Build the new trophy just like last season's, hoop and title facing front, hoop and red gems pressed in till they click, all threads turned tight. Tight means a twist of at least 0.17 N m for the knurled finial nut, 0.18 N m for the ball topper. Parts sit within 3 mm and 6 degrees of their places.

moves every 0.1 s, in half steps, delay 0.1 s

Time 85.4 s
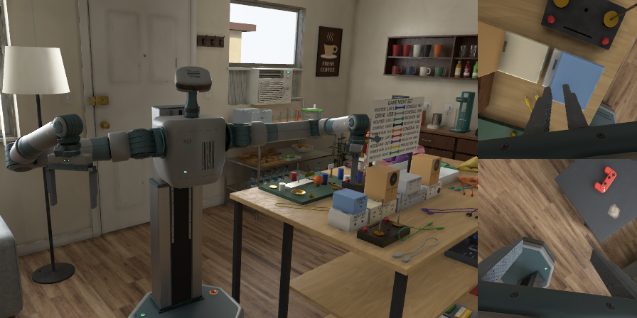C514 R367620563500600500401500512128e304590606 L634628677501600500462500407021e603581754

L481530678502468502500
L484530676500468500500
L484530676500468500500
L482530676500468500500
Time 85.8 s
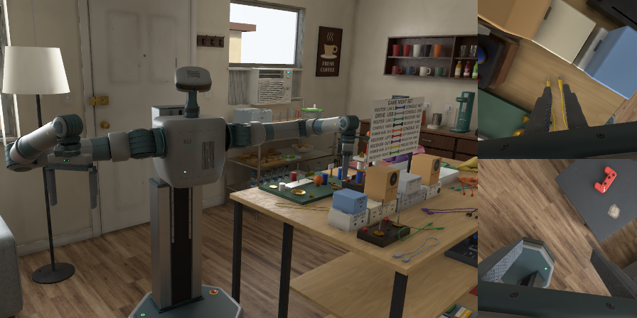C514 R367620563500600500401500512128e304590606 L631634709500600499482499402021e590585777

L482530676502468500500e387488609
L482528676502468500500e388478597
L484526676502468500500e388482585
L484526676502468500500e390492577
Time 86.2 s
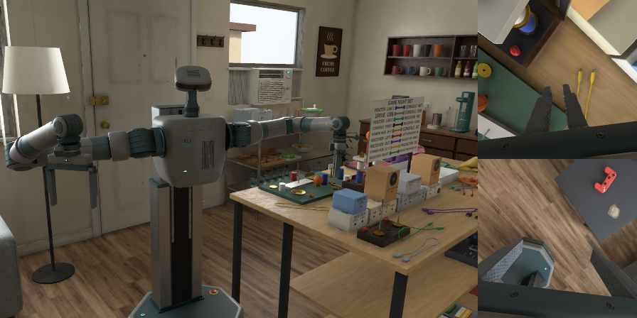C514 R367620563500600500401500512128e304589606 L628639737500600499500499400021e572585795

L484528676502468500500e392500565
L484530676500468500500e398508556
L482530676500468500500e406510548
L482530676502468500500e412510541
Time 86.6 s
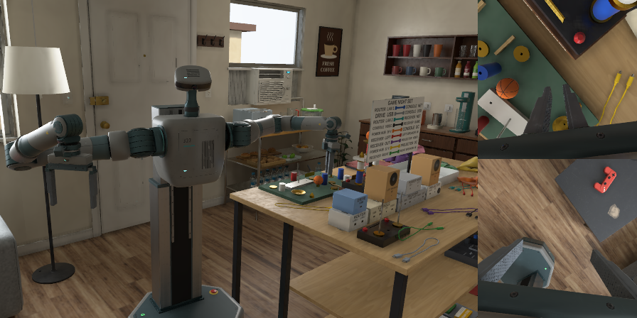C514 R366620563500600500401500512128e304589607 L626643765500600499517499401021e555585806

L482530676502468500500e426508532
L484530676502468500500e435506525
L484528676502468498500e447510520
L484530676502468498500e454512515
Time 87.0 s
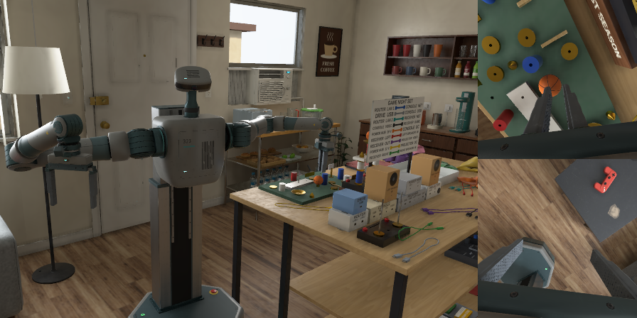C514 R366620563500600499401500512128e304590606 L623648789499600499532499405021e542586812

L484530676502468498500e469512510
L484532674502468500500e483506505
L484530674502468500500e496508499
L486528667502470498500e511508496
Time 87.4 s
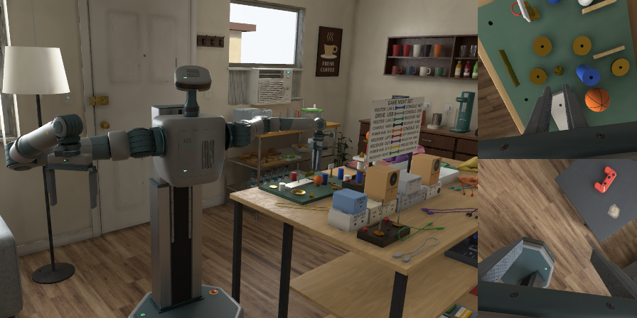C514 R366620563500600500401500512128e304589607 L621653817499600499548499413021e537588813

L487526651504472499500e522508492
L490530616504478499500
L496532571
L500528531
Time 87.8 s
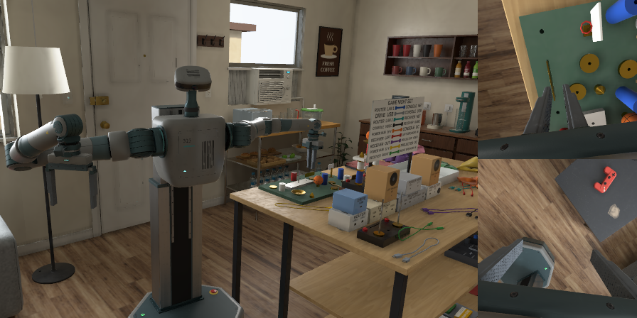C514 R366620563500600499401500512128e304590606 L618658844500600499563499422021e540590813

L502520509
hold
hold
hold
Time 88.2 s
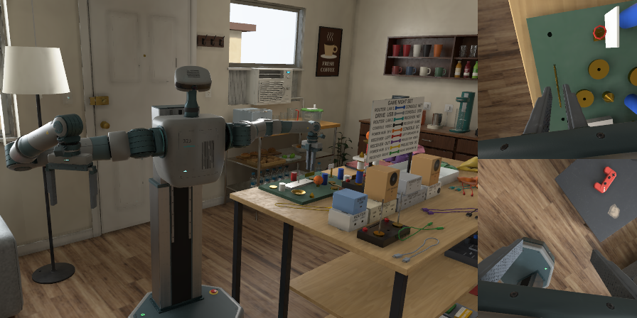C514 R366620563500600499401500512128e304590606 L618662846500600500564500423021e541591812

hold
hold
hold
L499498496
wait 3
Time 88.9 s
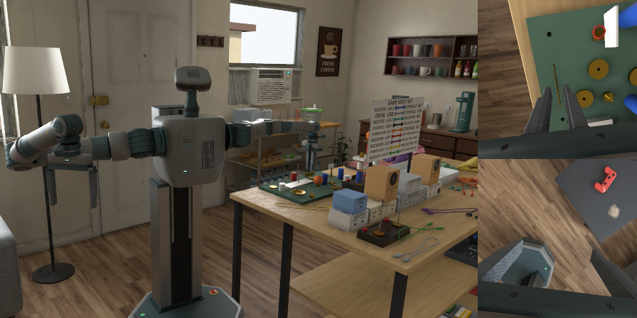C514 R366620563500600499401500512128e304590606 L618662846500600500564500423021e541591812

hold
L500508500
L500518500
L500534500
L500542500
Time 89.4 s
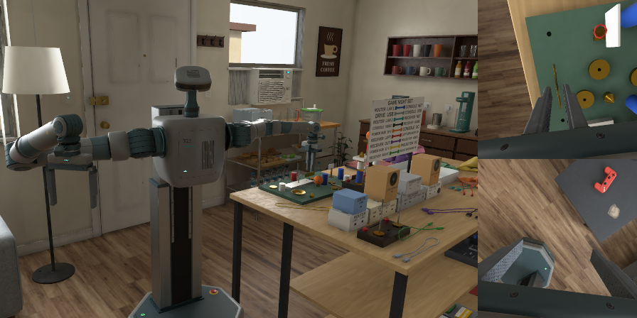C514 R366620563500600499401500512128e304590606 L618663846500600500564500423021e541592812

L500538500
L500528500
hold
L500506498
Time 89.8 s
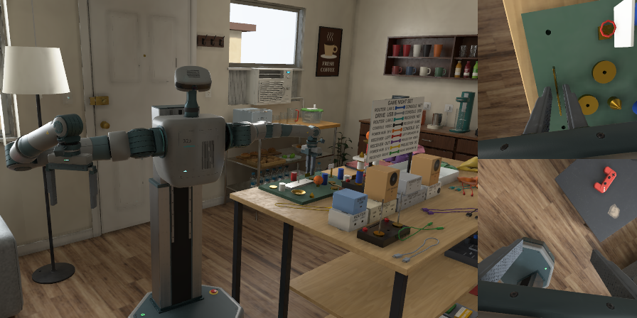C514 R366620563500600499401500512128e304590606 L618669846500600500564500423021e541595812

hold
L500500498500500500479
hold
hold
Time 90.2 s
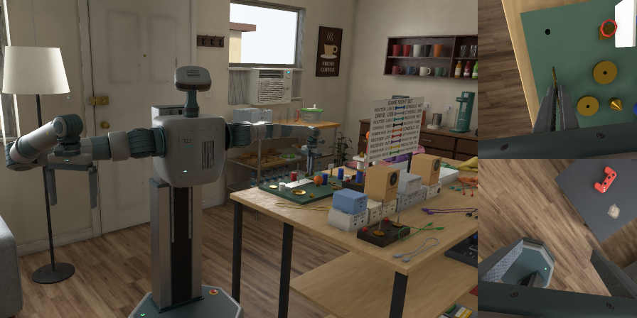C514 R366620563500600499401500512128e304590606 L618670846500600500564500423002e541595811

hold
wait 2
L500486500
L500470498
L499440494e495472505
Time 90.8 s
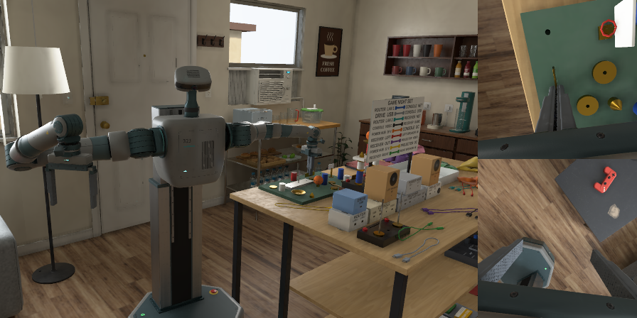C514 R366620563500600499401500512128e304590606 L618670846500600500564500423002e541595811

L498416481e488464508
L498408442
L496418399
L496436362
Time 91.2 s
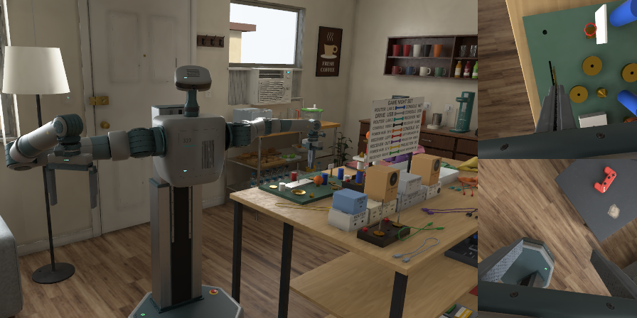C514 R366620563500600499401500512128e304589606 L618657841500600500564500423002e539590813

L494452341e469484510
L492462331e480494506
L493468327e496498501
L493470327e509496498
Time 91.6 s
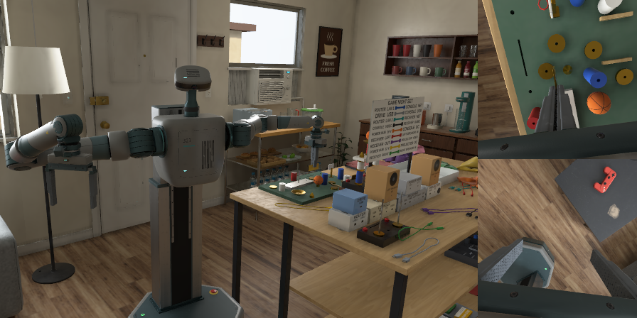C514 R366620563500600499401500512128e304589607 L618649817501600501564501423002e533586815

L493468325e526490493
L493470325e539492488
L493470325e550492484
L495470327e559494480
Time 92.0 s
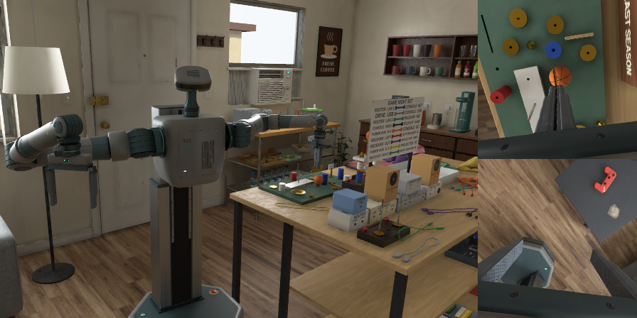C514 R366620563500600499401500512128e304590606 L617645793501600501564501423002e536585814

L499470326e573494474
L503470327e585492463
L510468326e602492454
L515468328e610490443
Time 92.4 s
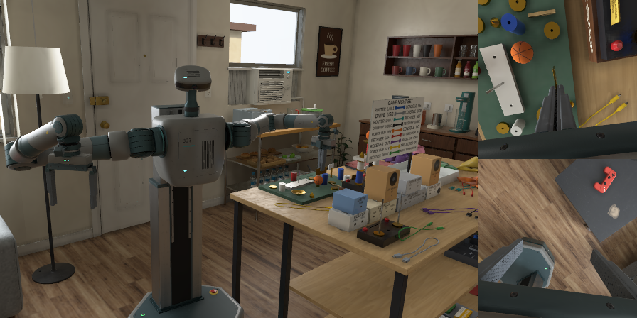C514 R366620563500600499401500512128e304589606 L617640766501600501564500423002e546583810

L521468329498500502500e621490429
L527470332e623490419
L533470333e625492408
L539470334e626498395
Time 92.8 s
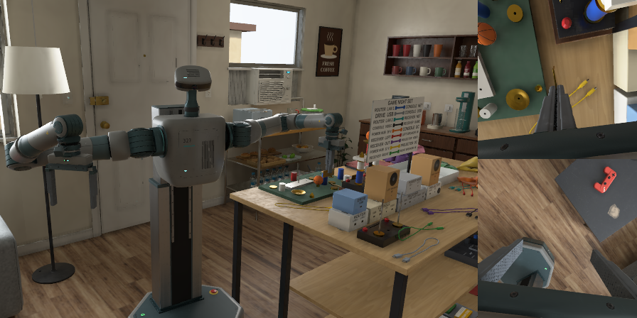C514 R366620563500600500401500512128e304589607 L620635738500600501564501423002e565582800

L546468336e622500384
L552468339
L556468340
L558468340
